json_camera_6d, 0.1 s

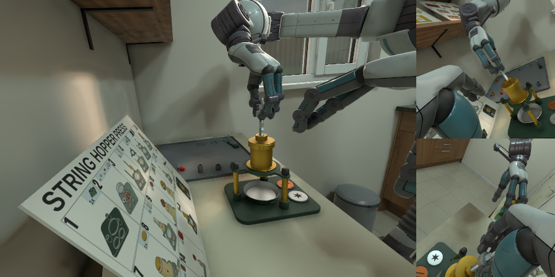R 135 -70 472, 8 95 31, 32 27 -91, 19, tips 21 38 153, 34 76 154, 9 78 154. L 205 14 268, -20 76 61, 57 60 -56, 119, tips 21 14 152, 30 -130 154, 6 -130 154. Base. Camera 344, -7 -95 -30
{"right": {"position": [0.135, -0.070, 0.472], "rotation": [0.945, -0.168, 0.281, 0.319, 0.274, -0.907], "gripper": 0.019, "thumb": [0.021, 0.038, 0.153], "index": [0.034, 0.076, 0.154], "middle": [0.009, 0.078, 0.154]}, "left": {"position": [0.205, 0.014, 0.268], "rotation": [0.795, -0.236, 0.560, 0.572, 0.601, -0.559], "gripper": 0.119, "thumb": [0.021, 0.014, 0.152], "index": [0.030, -0.130, 0.154], "middle": [0.006, -0.130, 0.154]}, "base": [0.000, 0.000, 0.000]}

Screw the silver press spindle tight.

{"right": {"position": [0.136, -0.071, 0.471], "rotation": [0.997, -0.062, -0.045, -0.024, 0.309, -0.951], "gripper": 0.004, "thumb": [0.022, 0.050, 0.150], "index": [0.033, 0.070, 0.152], "middle": [0.009, 0.072, 0.151]}, "left": {"position": [0.205, 0.014, 0.268], "rotation": [0.794, -0.235, 0.560, 0.572, 0.600, -0.559], "gripper": 0.119, "thumb": [0.021, 0.013, 0.152], "index": [0.030, -0.130, 0.154], "middle": [0.006, -0.130, 0.154]}, "base": [0.000, 0.000, 0.000]}
